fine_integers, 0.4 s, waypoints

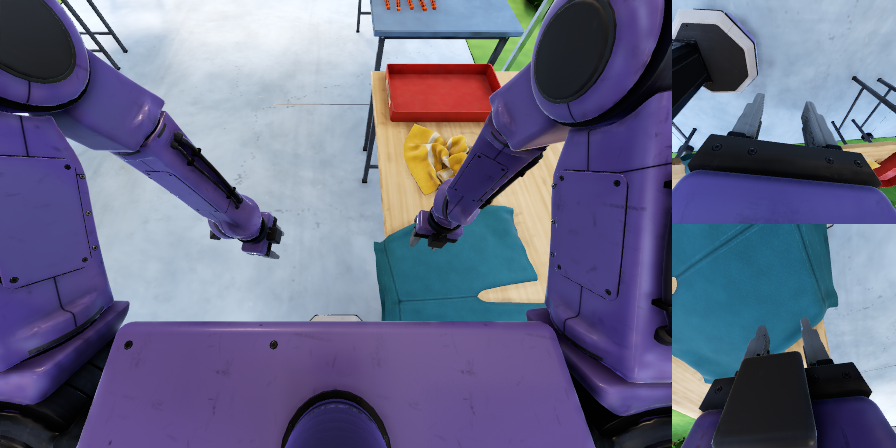R 357 -233 114, 0 0 -100, 18 98 0, 46. L 356 162 105, 12 -14 -98, 98 -14 14, 53. Base. Head 0 64. Camera 112 1 733, 44 0 -90, 0 -100 0
35717,-23306,11429,-2873,-31236,15,4644,35559,16232,10498,22360,19312,-49,5348,0,0,0,-5,11199

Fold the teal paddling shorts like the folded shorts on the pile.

38357,-29135,12173,-6389,-30710,43,4644,36901,12380,8884,22127,15814,-37,5348,-17,0,1,-2,11182
